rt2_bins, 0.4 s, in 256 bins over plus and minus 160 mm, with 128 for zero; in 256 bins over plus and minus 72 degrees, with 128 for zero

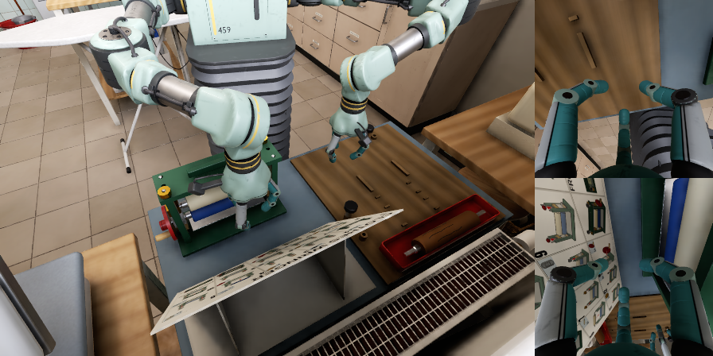R 608 -27 891, -1 0 -100, -95 31 1, 51, tips 0 -34 147, 29 17 146, -29 17 146. L 406 247 833, 0 0 -100, 57 -82 1, 52, tips 0 34 147, 29 -17 147, -30 -17 147. Base. Camera 938 -24 1369, -66 7 -75, 13 99 -2

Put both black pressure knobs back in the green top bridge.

0 128 128 128 128 128 128 163 128 128 128 128 128 128 128 128 128 128 128 128 128 128 128 162 128 128 128 128 128 128 128 128 128 128 128 139
